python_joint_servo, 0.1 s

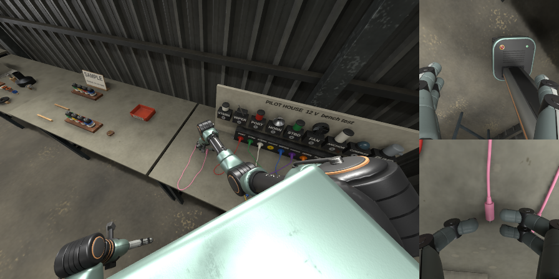R joints 24 -2 63 -6 -83 -52, 562 -229 36, 7 -6 -100, 59 81 0, 26, tips 0 -22 129, 12 21 130, -12 21 131. L joints -33 7 139 7 -105 91, 232 248 131, 0 -1 -100, -9 -100 1, 126, tips 0 75 145, 12 -74 147, -12 -74 147. Torso joints 906. Base. Head -26 53. Camera 119 -32 798, 54 -26 -80, -44 -90 0
right.servo_j([0.427, -0.043, 1.094, -0.099, -1.446, -0.911])
right.gripper.move(0.026)
right.move_thumb(0.000, -0.022, 0.129)
right.move_index(0.012, 0.021, 0.130)
right.move_middle(-0.012, 0.021, 0.131)
left.servo_j([-0.582, 0.125, 2.421, 0.123, -1.834, 1.585])
left.gripper.move(0.126)
left.move_thumb(0.000, 0.075, 0.145)
left.move_index(0.012, -0.074, 0.147)
left.move_middle(-0.012, -0.074, 0.147)
torso.move(0.906)
base.move(0.000, 0.000, 0.000)
head.move(-0.451, 0.931)

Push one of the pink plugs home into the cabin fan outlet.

right.servo_j([0.438, -0.044, 1.003, -0.092, -1.370, -0.907])
right.move_index(0.012, 0.022, 0.130)
left.servo_j([-0.582, 0.126, 2.421, 0.124, -1.834, 1.586])
